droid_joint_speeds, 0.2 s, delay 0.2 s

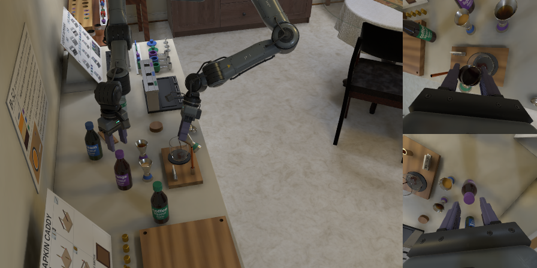R joints 40 -12 -16 51 24 -93 114, 621 -78 213, 0 0 -100, 88 -47 0, 46. L joints 38 41 -84 104 -21 -51 -148, 442 105 133, 49 -18 -85, -85 -31 -43, 47. Torso joints 757. Base. Camera 1776 506 1251, -76 -18 -62, -22 98 -3

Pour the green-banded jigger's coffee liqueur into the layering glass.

[0.00, 0.00, 0.00, 0.00, 0.00, 0.00, 0.00, 0.51, 0.02, -0.09, -0.02, -0.04, -0.08, -0.20, -0.01, 0.68, 0.000, 0.000, 0.000, 0.00]
